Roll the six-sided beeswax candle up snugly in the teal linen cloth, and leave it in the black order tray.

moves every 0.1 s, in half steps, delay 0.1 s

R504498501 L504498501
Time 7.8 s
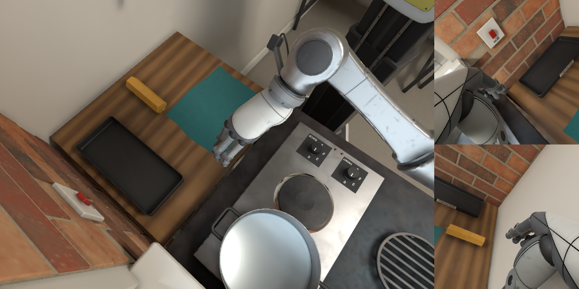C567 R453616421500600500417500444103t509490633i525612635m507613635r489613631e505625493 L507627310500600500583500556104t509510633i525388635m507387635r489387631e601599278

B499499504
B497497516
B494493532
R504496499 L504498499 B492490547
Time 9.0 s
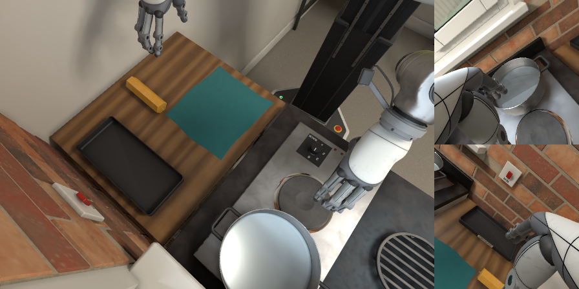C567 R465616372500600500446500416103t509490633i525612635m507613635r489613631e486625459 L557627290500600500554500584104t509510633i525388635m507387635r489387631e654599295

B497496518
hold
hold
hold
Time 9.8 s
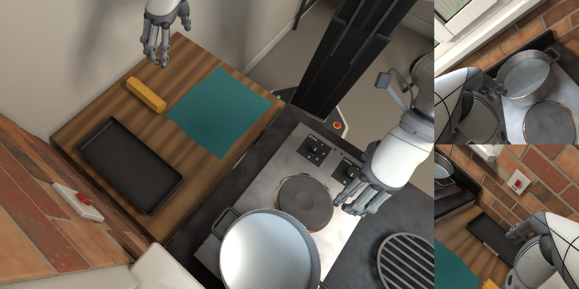C567 R467616366500600500450500414103t509490633i525612635m507613635r489613631e484625453 L563627289500600500550500586104t509510633i525388635m507387635r489387631e662599300

R502526500e497528493 L502526500e498530500
R502524500e497528493 L502526500e498528500
R502510500 L502510500
hold
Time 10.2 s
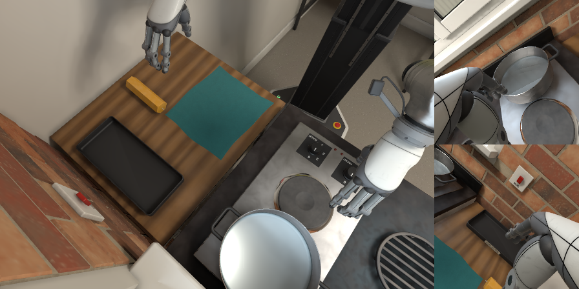C567 R467621366500600500450500414103t509490633i525612635m507613635r489613631e484629453 L563632289500600500550500586104t509510633i525388635m507387635r489387631e662604300

hold
hold
hold
R480530508500504500500t500501500i500499500m500499500r500499500e493490537 L495514538500506500500t500499500i500501500m500501500r500501500
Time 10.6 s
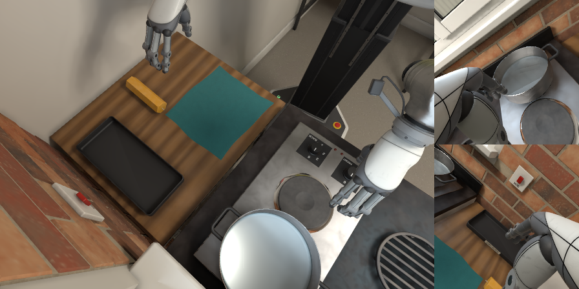C567 R467621366500600500450500414103t509490633i525612635m507613635r489613631e484630453 L563632289500600500550500586104t509510633i525388635m507387635r489387631e662604300

R459562515500506500500t501504501i500495501m500495500r500495500e502498560 L490526578500510500500t501495501i500505501m500505500r500505500
R447578522500508500500t501506501i500492501m500492500r500492500e516514553 L485530597500512500500t501492501i500508501m500508500r500508500
R447578522498508501500t501506500i500495500m500495500r500495500 L485528597500512500500t502490500i500510500m500510500r500510500
R448578519500510502500i500497500m500495500r500495500 L486532593500512500500t502490500i500510500m500511500r500511500
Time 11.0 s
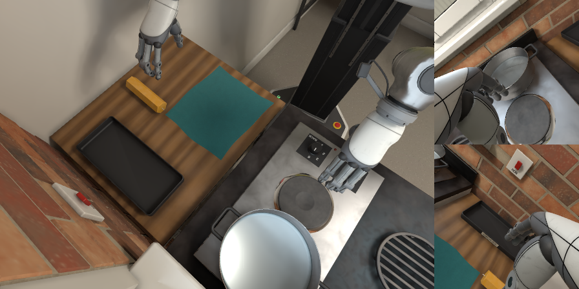C567 R459634369501600501446501416095t509495634i525606636m506607635r489607631e485630462 L561637304500600500556500583093t510504634i525394636m506394635r489393631e659609302

R449576517500510502500t501503500i500497500m500496500r500496500 L487532591502514500500t502491500i500510500m500511500r500511500
R449576517500508502500t500503500i500499500m500498500 L487532591502514500500t502490500i500510500m500511500r500511500
R450578519500508502500t500512501i500493500m500497500 L488530594500512500500t502490500i500510500m500511500r500511500
R450578519500510502500t500502500i500499500m500499500 L488530594500512500500t502489500i500510500m500511500r500511500e460528523
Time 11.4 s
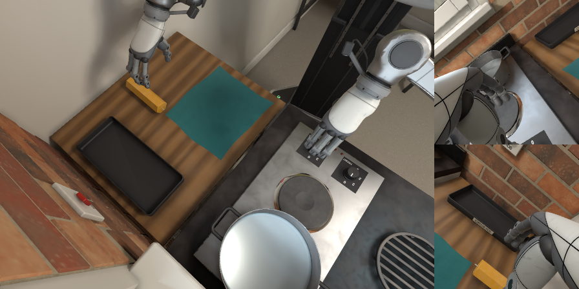C567 R447650372501600501441501419087t510499634i525603636m506603635r489603631e490634468 L557644323500600500564500577068t512491634i525408636m506407635r489407631e653617307

R448576519500510502500t500505500i500498500m500497500 L486532593502514500500t502490500i500510500m500511500r500511500
R448578519500508502500t499495499i500502499m500499500 L487532591502514499500t502490500i500510500m500506500r500505500
R453572518500508502500m500501500 L488530594500512500500t500497500i500505500m500505500r500505500
R472544512i500501500m500501500 L488530594500512500500t500498500i500504500m500504500r500504500
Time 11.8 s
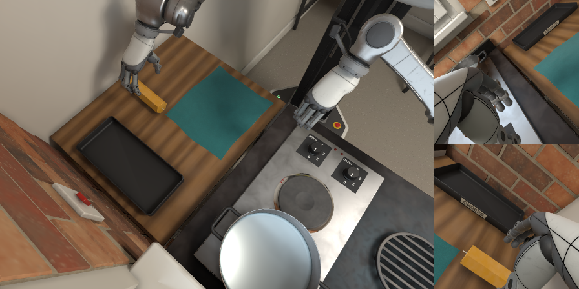C567 R436667376501600501436501423081t511503634i525600635m506601635r489602631e493638470 L554651343500600500571500571044t514479634i525420636m506419635r489418631e644624312

R490514506 L487528587502512500500t500501500m500501500e460524532
R501500502 L493518554502508500500t500494499i500505499m500501499
L502504519t500499500i500501500m500501500
L504500501m500501500
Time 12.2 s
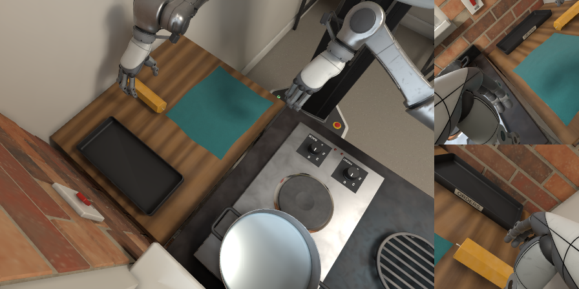C567 R433671377500600500435500424085t510500633i525601636m506602635r489602631e495639470 L551656358500600500575500566038t514477634i525424635m506421635r489422631e636629319

Lt500495499i500503499m500502500
Lt500499500i500499500m500501500
hold
R504496501 L504496501
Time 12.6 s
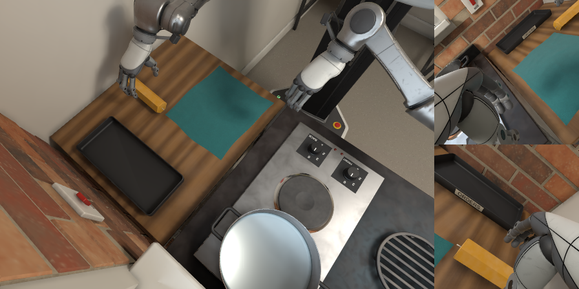C567 R433671377500600500435500424085t510500633i525601636m506602635r489602631e495639470 L551656358500600500575500566035t514475633i525424635m506423635r489422631e636629319

R504494501 L506496501
hold
hold
hold
R497516493t500503500i500499500m500498500r500498500
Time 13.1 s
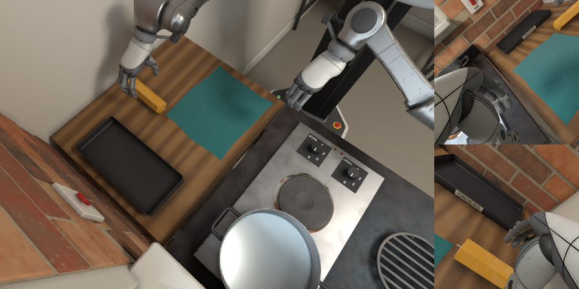C567 R434671377500600500435500424085t510500633i525601636m506602635r489602631e495639470 L552656358500600500575500566037t514476634i525423636m506423635r489422631e636629319

R493534486500502500500t501507500i500496500m500495500r500495500
R493542488t502510501i500492500m500492500r500492500
R497538493t502511501i500490500m500490500r500490500
R502536499t502511500i500489500m500489500r500489500
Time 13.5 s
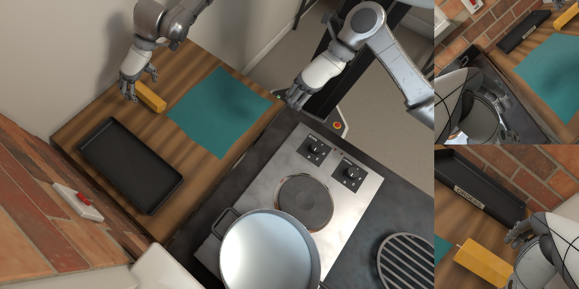C567 R432676375500600500434501425078t511505634i525599636m506599635r489599631e496640467 L552656358500600500575500566037t514476634i525423636m506423635r489422631e636629319

R504530501t502509500i500489500m500489500r500489500
R501524502t501508500i500489500m500489500r500489500
R502518500t501509500i500489500m500489500r500489500
Rt500501500i500494500m500495500r500495500
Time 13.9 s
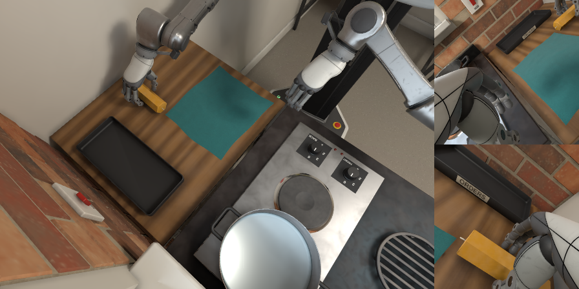C567 R432684375500600501434501425049t513518634i525583636m506584635r489584631e498642466 L552656358500600500575500566037t514476634i525423636m506423635r489422631e636629319

R502502500t499496500i500495500m500495500
Rt500503499i500498499m500500499r500499500
R503494503t501511498i500494498m500498499r500498500
R503470503t501518497i499492498m500497499r500497499
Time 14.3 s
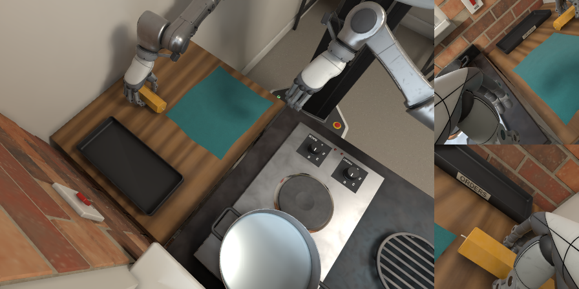C567 R432686374500600501434500425043t513518634i525576636m506577635r489579631e498643466 L552656358500600500575500566037t514476634i525423636m506423635r489422631e636629319

R504444501t501516497i499491498m500496499
R513434497t501516497i499490498m500494499r500496499
R526438494t501516497r500497500
R548456487t500515497i499490498
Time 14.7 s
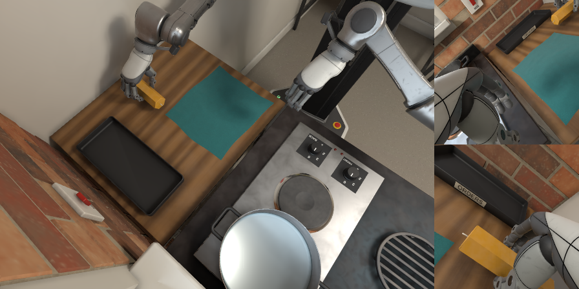C567 R433677375500600500434500425038t514522634i525576635m506577635r489579631e496641467 L551656358500600500575500566037t514476634i525423636m506423635r489422631e636629319

R571476480500498500500t500516497
R592490475t500516497r500496499
R603494471t500516497
R608496468t500516497
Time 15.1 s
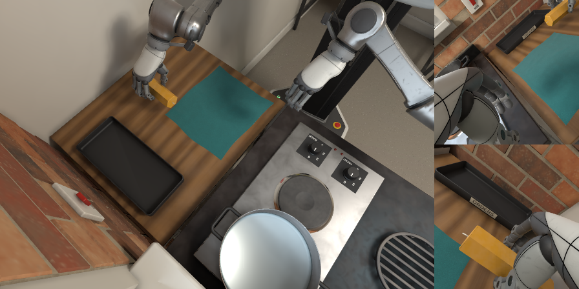C567 R446671371499600500435500424037t514522634i524575635m506576635r489578632e499644467 L552656358500600500575500566037t514476634i525423636m506423635r489422631e636629319

R608498468500498498500t500516497
R608498470t500516497
R608498470500498500500t500516497
R608498470500498500500t500516497
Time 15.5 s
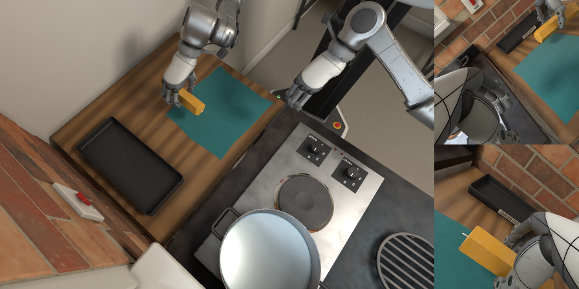C567 R466671365500600500435500424037t514522634i524575635m506576635r489578631e508651463 L552656358500600500575500566037t514476634i525423636m506423635r489422631e636629319

R599504472t500516497
R570522482500498498500t500516497
R537540490t500516497
R515532497t500516497
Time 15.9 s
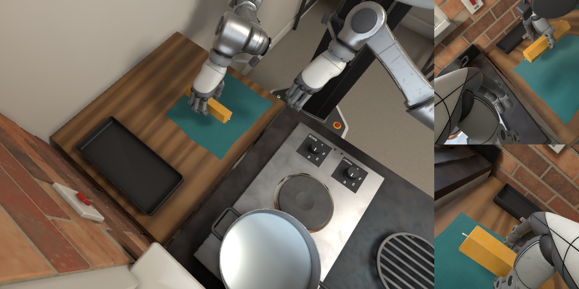C567 R488674359500600500436500423037t514522634i524575635m506576635r489578631e517656459 L552656358500600500575500566037t514476634i525423636m506423635r489422631e636629319

Rt499516497
Rt499516497
Rt499516497
R504500501t499516497
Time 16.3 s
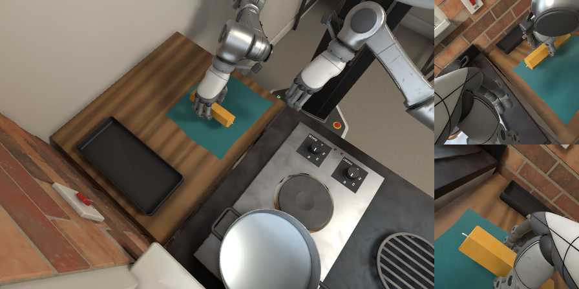C567 R489678358500600500436500423037t514522634i524575635m506576635r489578631e519657459 L551656358500600500575500566037t514476634i525423636m506423635r489422631e636629319

R503512503t499516497
R505526505t499516497
R505530503t499516497
R504524501t499516497
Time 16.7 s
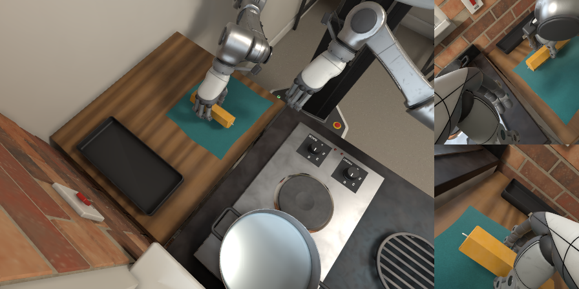C567 R490681359500600500436500423037t514522634i524575635m506576635r489578631e521657461 L552656358500600500575500566037t514476634i525423636m506423635r489422631e636629319

R504512501t499516497i500491498
Rt499516497
R501498502t499516497
Rt499516497
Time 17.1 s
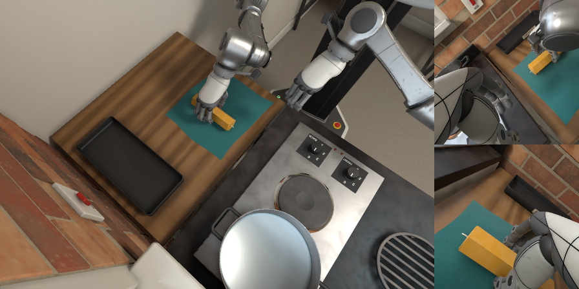C567 R490685359500600500436500423037t514522634i525575635m506576635r489578631e522658462 L552656358500600500575500566037t514476634i525423636m506423635r489422631e636629319

Rt499512498i499493499m500496499r500498499
R502498500t500504500i500498500m500499500r500499500
R502500500t500499500i500501500m500501500r500501500
hold
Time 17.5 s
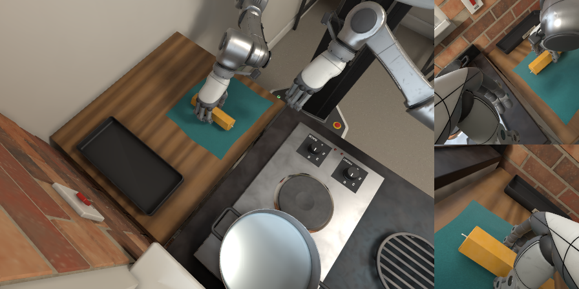C567 R490685359500600500436500423038t514521634i525576635m507576635r489578631e522658462 L552656358500600500575500566037t514476634i525423636m506423635r489422631e636629319

R504496501i500501500m500501500r500501500
R504492501t500500499i500501500m500501500r500501500
R502482500t500498500i500503500m500503500r500503500 L500502502
R502458500t499494500i500509500m500509500r500507500 L481516512500496500500
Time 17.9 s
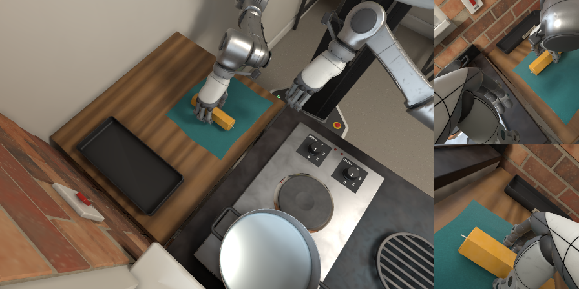C567 R490685359500600500436500423042t513519634i525577635m507578635r489580631e522658462 L552656358500600500575500566037t514476634i525423636m506423635r489422631e636629319

R503436505t499493500i500511499m500511499r500507500 L460530521500490500500
R500442527t499496500i500508500m500507500 L448538529500488500500
R496460552t500499500i500502500m500502500 L446538528498488501500e451514540
R495482581t500502500r500501500 L450540527498488501500e454512536
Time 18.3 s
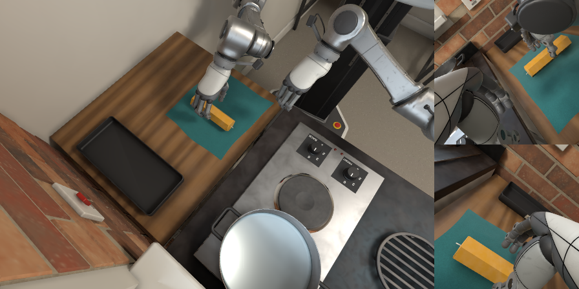C567 R490676359500600500436500423057t512513634i525587635m507587635r489586631e519657461 L546660361500600501572499569037t514476634i525423636m506423635r489422631e629632325

R495496600500502500500 L455542526500488502500e463514536
R495502606 L464546522500492502500e474514533
R496504604 L474550516e486512525
R500510597502502500500 L482556514e495514521
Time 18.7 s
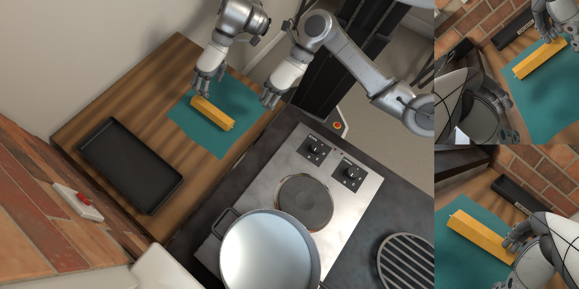C567 R488673380500600499435499424057t513514634i525587635m507587635r489588631e522654480 L534671366501600500566500575037t514476634i525423636m506423635r489422631e621635333

R509518584 L489554512e500514518
R519532566 L496534507
R527540550 L500512502
R522530528
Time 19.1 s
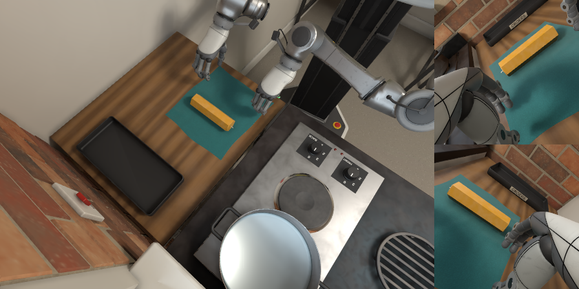C567 R489677398500600500435500424056t513514634i525587635m507587635r489588631e531649498 L531681369501600499566500575037t514476634i525423636m506423635r489422631e620638337

R510510511
hold
hold
hold
